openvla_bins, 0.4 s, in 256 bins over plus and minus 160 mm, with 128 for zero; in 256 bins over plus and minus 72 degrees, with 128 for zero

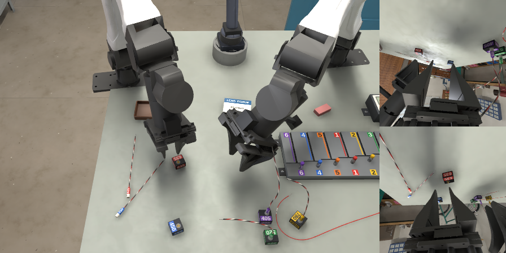R -43 54 769, 15 89 43, 94 -27 22, 28. L 103 68 726, -59 67 45, 40 72 -56, 42. Camera 692, -1 -61 -79

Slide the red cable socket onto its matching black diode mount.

69 164 107 128 146 149 63 60 114 159 128 129 129 142
